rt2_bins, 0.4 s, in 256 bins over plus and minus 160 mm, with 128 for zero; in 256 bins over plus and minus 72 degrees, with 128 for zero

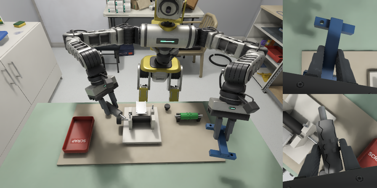R 524 -242 1003, 27 29 -92, 82 -57 6, 35. L 644 145 1030, 49 -7 -87, -13 -99 0, 21. Camera 931 -114 1498, -71 -2 -71, -4 100 2

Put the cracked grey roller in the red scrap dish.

0 148 58 101 134 126 74 254 128 128 128 128 128 128 255
